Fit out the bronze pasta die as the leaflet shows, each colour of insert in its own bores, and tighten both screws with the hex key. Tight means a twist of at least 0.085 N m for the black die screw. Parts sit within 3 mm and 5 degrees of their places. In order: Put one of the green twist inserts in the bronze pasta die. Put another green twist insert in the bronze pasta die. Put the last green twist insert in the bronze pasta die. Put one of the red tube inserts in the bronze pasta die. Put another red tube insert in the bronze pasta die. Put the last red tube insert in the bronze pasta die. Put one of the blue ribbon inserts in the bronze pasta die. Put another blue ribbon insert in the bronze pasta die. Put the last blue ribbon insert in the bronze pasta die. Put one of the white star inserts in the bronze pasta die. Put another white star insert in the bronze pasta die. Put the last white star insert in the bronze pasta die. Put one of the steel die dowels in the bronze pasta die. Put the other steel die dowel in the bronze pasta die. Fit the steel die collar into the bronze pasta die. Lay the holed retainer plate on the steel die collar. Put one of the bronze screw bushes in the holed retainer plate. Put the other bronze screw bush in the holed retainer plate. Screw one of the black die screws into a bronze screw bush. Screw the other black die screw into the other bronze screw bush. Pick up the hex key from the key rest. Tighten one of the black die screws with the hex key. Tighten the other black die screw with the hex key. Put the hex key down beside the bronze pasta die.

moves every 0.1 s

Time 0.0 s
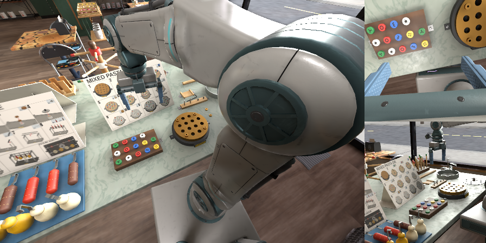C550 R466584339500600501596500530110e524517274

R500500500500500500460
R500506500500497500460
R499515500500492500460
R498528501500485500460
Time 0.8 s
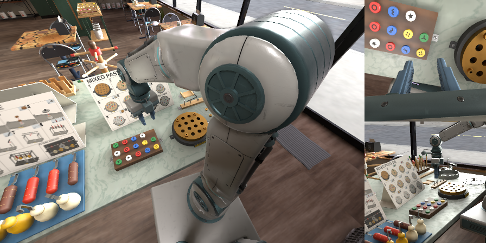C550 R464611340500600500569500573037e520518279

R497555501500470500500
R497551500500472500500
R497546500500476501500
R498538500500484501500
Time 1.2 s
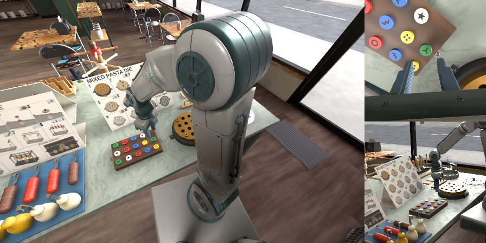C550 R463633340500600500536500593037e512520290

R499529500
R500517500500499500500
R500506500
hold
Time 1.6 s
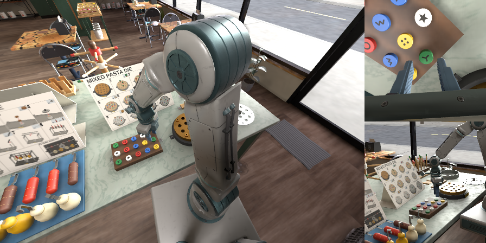C550 R463639340500600500533500594037e509521295

hold
R501507500
R501515501
R501518501
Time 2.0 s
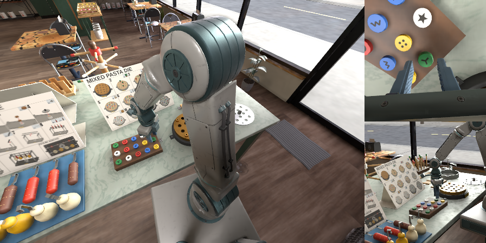C550 R463643340500600500533500594037e507522296

R500516501
R500511500
R500505500
hold
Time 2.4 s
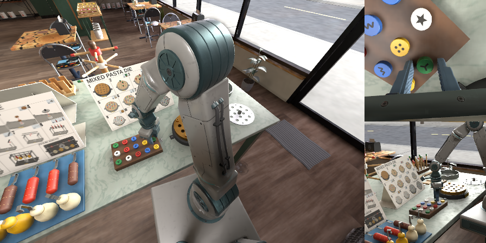C550 R463647340500600500533500594037e505524299

hold
R500501500500500500473
hold
R500500500
hold
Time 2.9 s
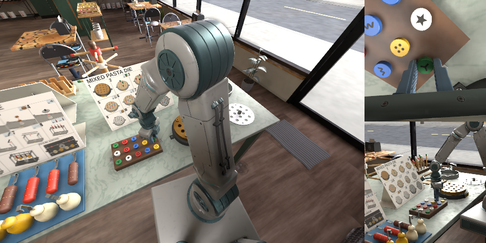C550 R463647340500600500533500594025e505524300

R500494500
R500484500
R504472504
R512462510
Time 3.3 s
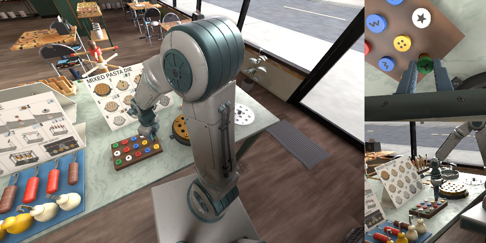C550 R463641341500600500533500594025e508522296

R523464519
R533477528
R539489534
R541494536
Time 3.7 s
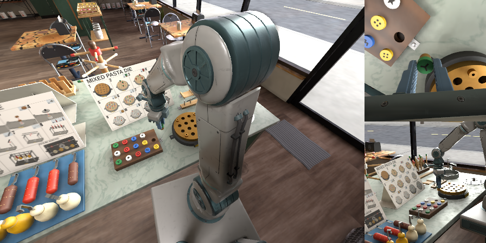C550 R477630352500600500533500594025e515520292

R542495535
R542495536
R540497534
R535501530
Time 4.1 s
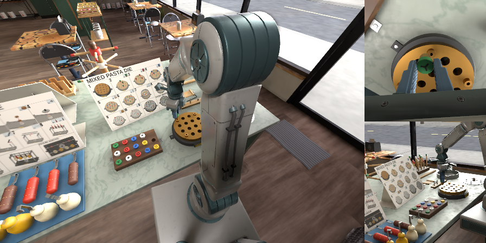C550 R495628367500600500533501594025e518521298

R525508521
R513515510
R504514503
hold
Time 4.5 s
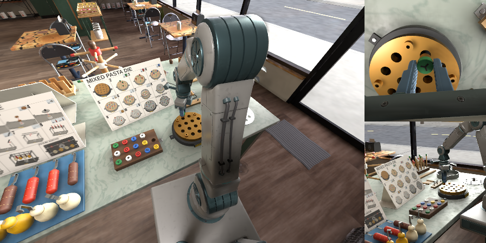C550 R502633373500600500533500594025e518523304

R500501500
hold
hold
R500503499
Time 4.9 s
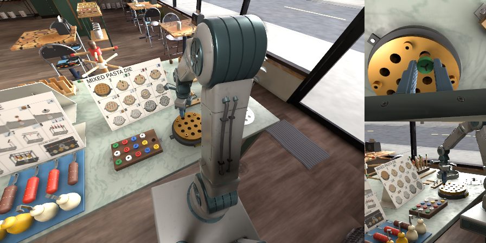C550 R502633373500600500533500594025e518523304

R500507499
R500508500
R500508500
R501509499
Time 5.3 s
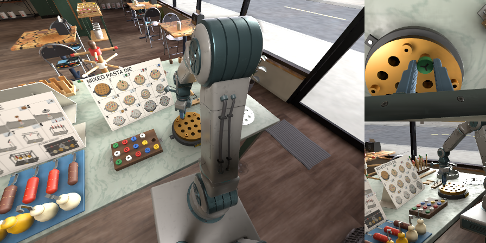C550 R502637373500600500533500594025e517524306

R500511499
R500512500
R500510500
R500506500
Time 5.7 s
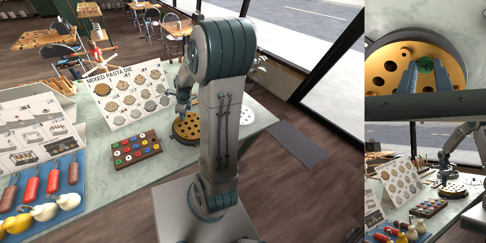C550 R502641373500600500533500594025e517525309

hold
hold
R500501500500500500510
hold
hold
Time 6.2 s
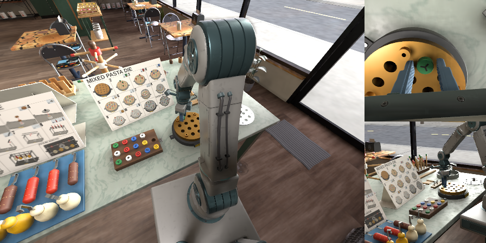C550 R502642373500600500533500594035e517525309

hold
R500495500
R500486500
R494482497
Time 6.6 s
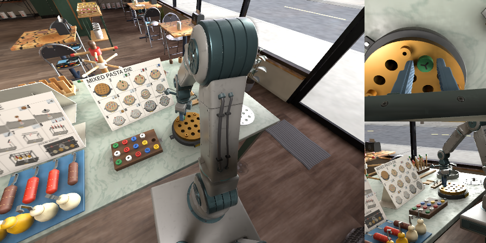C550 R502639373500600500533500594035e517524307

R484483492
R472489487
R462496481
R455500478
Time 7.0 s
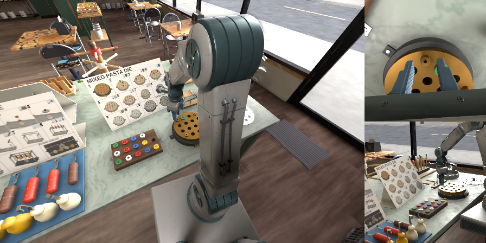C550 R491634367500600500533500594035e515523302

R453501477
R454501477
R454502477
R454502477
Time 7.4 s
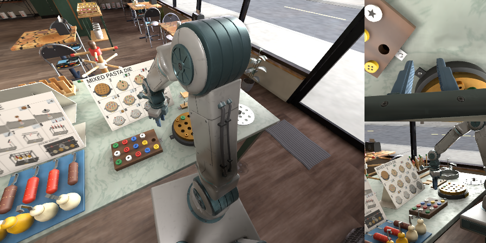C550 R470635358500600500533500594035e510523300

R453501477
R453501477
R453501477
R454501478
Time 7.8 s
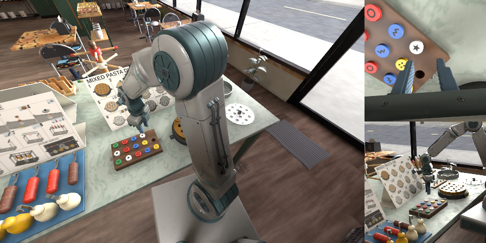C550 R449635347500600500533500594035e502525300

R454501478
R454502477
R453502477
R456503478e473510498
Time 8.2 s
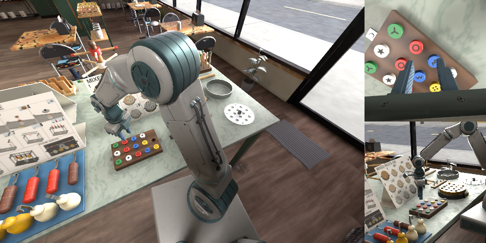C550 R429636338500600500533500594035e492528301

R460506481
R471510486
R486515493
R496514498
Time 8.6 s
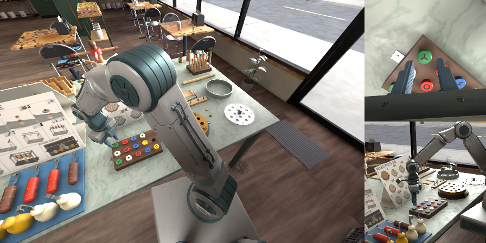C550 R416640331500600500533500594035e482533301

hold
hold
hold
R500500500
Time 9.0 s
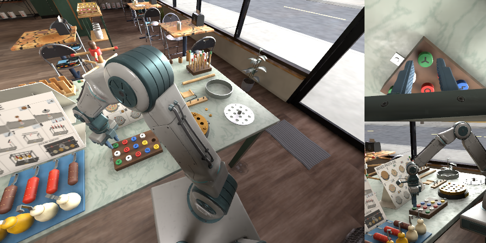C550 R416642331500600500533500594035e482533302

R500501500
R500505500
R500509500
R500511500
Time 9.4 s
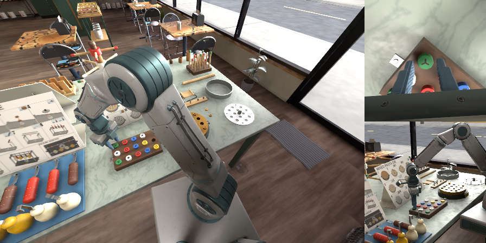C550 R416644331500600500533500594035e481534302

R501510501
R501507501
R500504500
hold
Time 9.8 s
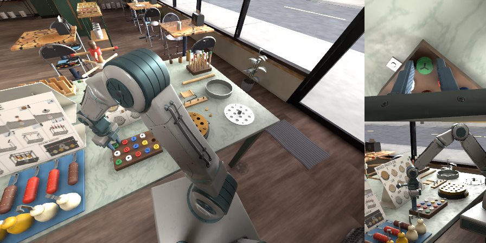C550 R416648331500600500533500594035e479535303

hold
R501500500500500500475
hold
hold
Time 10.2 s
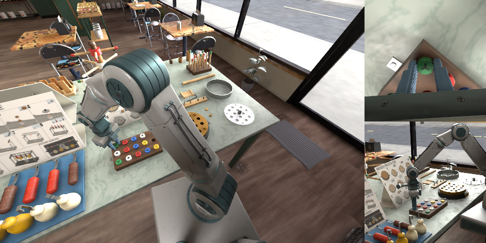C550 R416648331500600500533500594025e479535303

hold
R500498500
R500490500
R501480501
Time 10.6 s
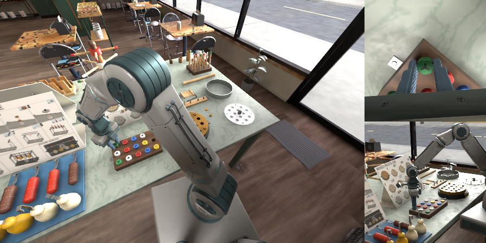C550 R416645331500600500533500594025e480535303

R508468503
R518461507
R532470512
R544485517
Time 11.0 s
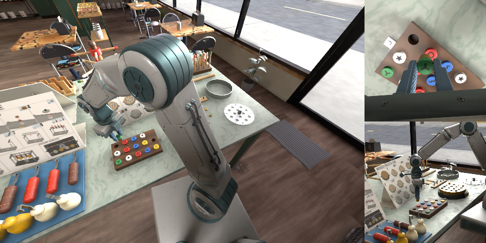C550 R426632335499600500533500594025e490528299

R548495519
R549498518
R550499518
R550498519
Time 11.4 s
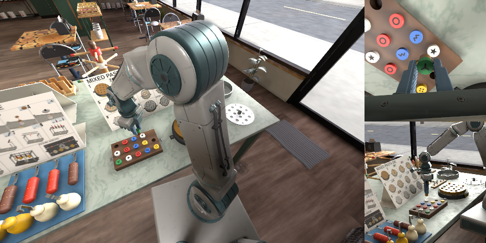C550 R448631343500600500533500594025e502523297

R550498519
R549498519
R549498519
R550498519
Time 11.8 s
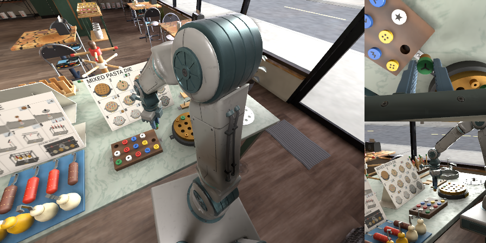C550 R470630352500600500533500594025e511521294

R550499518
R549499518
R549498519
R549498519500500500500
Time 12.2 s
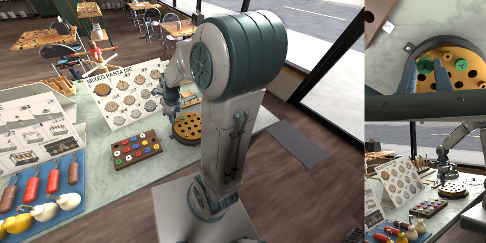C550 R492629360500600500533500594025e517520293

R549498518
R548499518
R543503517
R535508514
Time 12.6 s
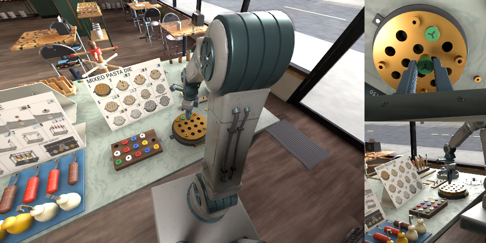C550 R512630367499600500533500594025e521520296

R521513508
R508516503
R501511500
R500503500
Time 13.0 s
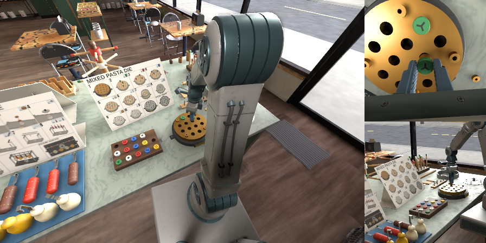C550 R516635368500600500533500594025e521522300

hold
hold
R500503500
R500505499
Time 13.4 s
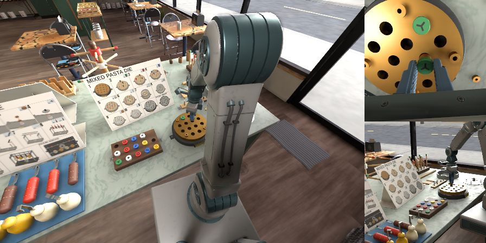C550 R516636368500600500533500594025e521522301

R500508499
R500511500
R500512500
R500511500
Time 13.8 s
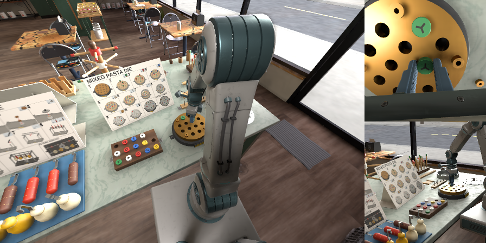C550 R516641368500600500533500594025e520523303

R500506500
hold
hold
R500500500500500500510
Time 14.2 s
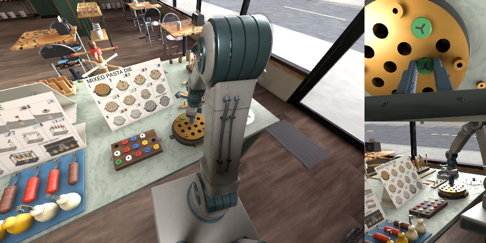C550 R515642368500600500533500594027e520523305

hold
hold
hold
R500495500
R500486500
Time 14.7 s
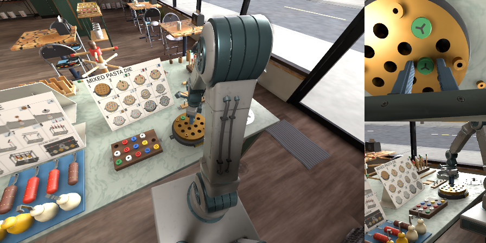C550 R515641368500600500533500594035e520523304

R493482499
R480485496
R466492493
R455498491
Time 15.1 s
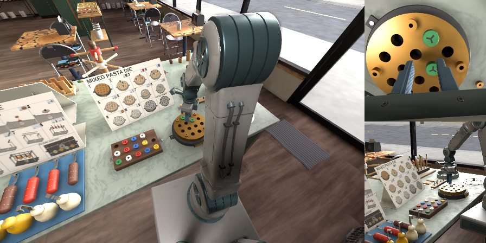C550 R507635367500600500533500594035e519521299

R450502489
R449503487
R449502484
R450501481
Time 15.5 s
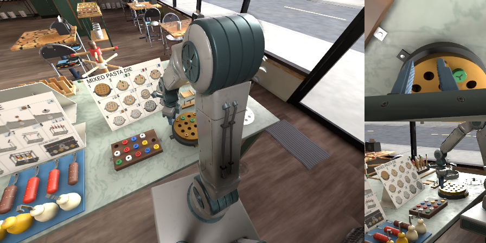C550 R485636361500600500533500594035e513522299

R452501478
R453501476
R455500473
R456500470
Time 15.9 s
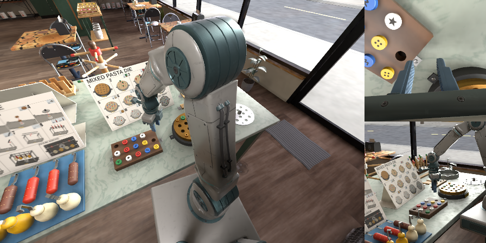C550 R464636351500600500533500594035e508523298

R458500468
R460500466
R462500463
R465500461
